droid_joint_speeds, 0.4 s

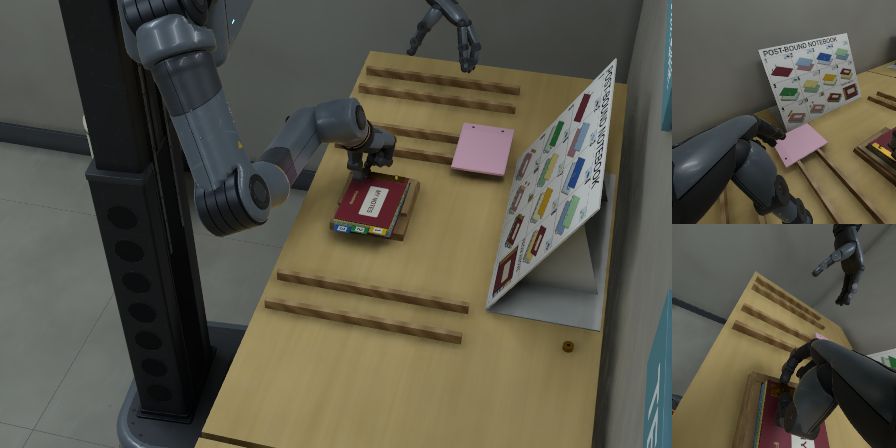R joints 23 37 -83 112 10 -44 30, 328 55 45, -1 0 -100, 45 89 -1, 4, tips 15 31 107, 25 59 108, 6 45 63, -14 43 56. L joints -16 67 -8 118 85 -43 6, 436 298 158, -17 -45 -88, -96 27 5, 96, tips 17 12 122, 29 -105 124, 6 -107 125, -18 -107 121. Torso joints 851. Base. Camera 552 -1443 1288, -14 73 -67, 98 17 -2

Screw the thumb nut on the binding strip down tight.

[-0.66, -0.38, 0.32, -0.13, -0.96, -0.54, 0.88, 0.95, -0.010, -0.023, 0.008, 0.003, 0.022, 0.010, 0.000, 0.000, 0.000, 0.000, 0.000, 0.000, 0.02, 0.00, -0.02, 0.00, -0.01, 0.00, 0.01, 0.00, 0.000, 0.000, 0.000, 0.000, 0.000, 0.000, 0.000, 0.000, 0.000, 0.000, 0.000, 0.000, 0.000, 0.000, 0.000, 0.000]
